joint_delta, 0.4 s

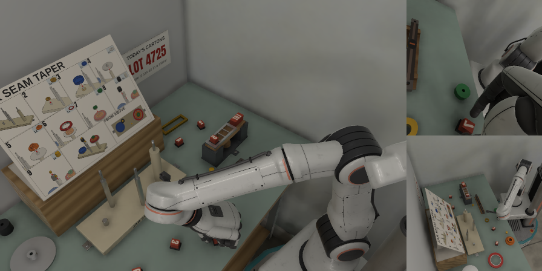R joints -56 6 105 -55 133 121, 288 268 37, 0 0 -100, -40 -91 0, 17, tips 21 40 177, 21 94 178, 9 62 105, -14 58 93, -30 56 84. Torso joints 252. Camera -52 585 920, 55 -44 -71, -63 -78 -1

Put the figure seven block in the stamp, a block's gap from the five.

R500501508512482511492t501506498i501493498m500500497r500500497l501500497
